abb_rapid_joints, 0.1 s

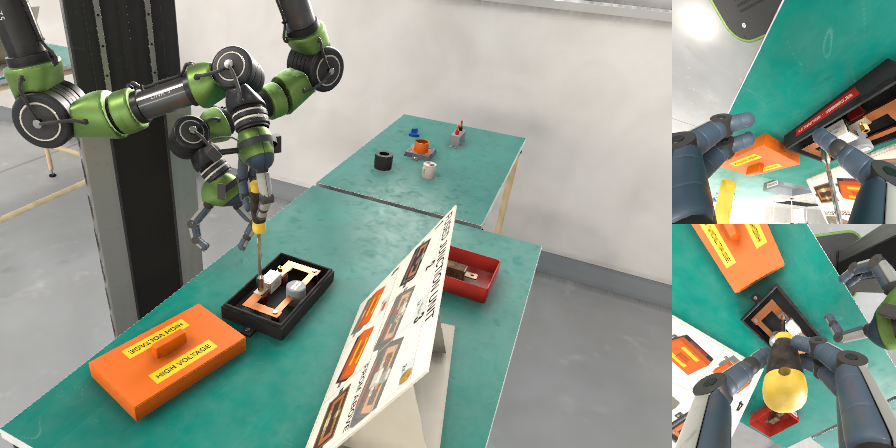R joints -61 4 108 -34 -90 -124, 341 126 226, -1 2 -100, -100 2 1, 22, tips 0 -21 145, 12 16 146, -12 20 145. L joints -78 -33 110 -40 -100 -27, 224 94 80, 37 -17 -91, 42 91 0, 59, tips 0 39 137, 12 -38 138, -12 -37 138. Torso joints 838. Base. Camera 1154 -188 685, -75 44 -49, 48 87 6
T_ROB_R: MoveAbsJ [-60.8,3.7,108.0,-33.7,-89.6,-124.3], vmax, fine, tool0;
T_ROB_R: g_MoveTo 21.7;
T_ROB_R: Set_thumb [0.0,-21.1,144.9];
T_ROB_R: Set_index [11.5,15.8,145.5];
T_ROB_R: Set_middle [-11.5,19.7,145.4];
T_ROB_L: MoveAbsJ [-78.0,-32.5,110.2,-40.0,-99.9,-26.8], vmax, fine, tool0;
T_ROB_L: g_MoveTo 59.3;
T_ROB_L: Set_thumb [0.0,39.0,137.0];
T_ROB_L: Set_index [11.5,-37.6,138.1];
T_ROB_L: Set_middle [-11.5,-37.2,138.0];
Set_torso [838.0];
Set_base [0.0,0.0,0.0];

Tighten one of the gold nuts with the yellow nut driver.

T_ROB_R: MoveAbsJ [-62.8,9.4,100.7,-43.1,-108.7,-98.1], vmax, fine, tool0;
T_ROB_R: g_MoveTo 7.2;
T_ROB_R: Set_thumb [0.0,5.6,133.2];
T_ROB_R: Set_index [11.5,-6.0,135.8];
T_ROB_R: Set_middle [-11.5,-3.4,135.9];
T_ROB_L: MoveAbsJ [-78.0,-32.6,110.3,-40.1,-99.9,-26.9], vmax, fine, tool0;
T_ROB_L: g_MoveTo 59.2;
T_ROB_L: Set_thumb [0.0,39.0,137.1];
T_ROB_L: Set_index [11.5,-37.7,137.7];
T_ROB_L: Set_middle [-11.5,-37.8,137.9];
Set_base [-0.1,0.2,0.0];
